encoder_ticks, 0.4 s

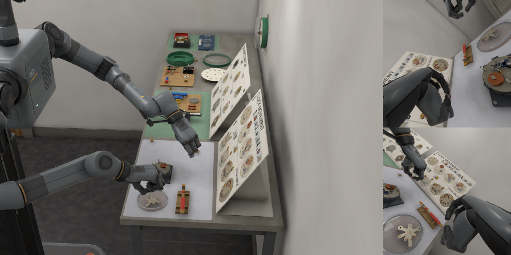R joints -4 57 -29 126 10 -39 43, 520 -212 113, 29 9 -95, 91 29 31, 3, tips 17 32 107, 25 60 109, 6 44 74, -13 40 66. L joints 34 38 -53 96 35 -39 -3, 628 47 70, 34 2 -94, -50 85 -17, 2, tips 17 -32 108, 25 -57 109, 6 -44 67, -13 -42 60. Torso joints 762. Base. Camera 684 -1330 1092, -3 84 -55, 100 5 1
1999,2701,1717,3478,2162,1602,2542,3,17,32,107,25,60,109,6,44,74,-13,40,66,2440,2484,1442,3142,2449,1605,2009,2,17,-32,108,25,-57,109,6,-44,67,-13,-42,60,762,0,0,2048

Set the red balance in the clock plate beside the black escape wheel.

1999,2701,1717,3477,2162,1602,2541,3,17,32,108,25,60,109,6,44,74,-13,40,66,2442,2578,1385,3279,2556,1616,1892,0,18,-34,107,25,-54,107,6,-44,67,-13,-42,60,762,0,0,2048
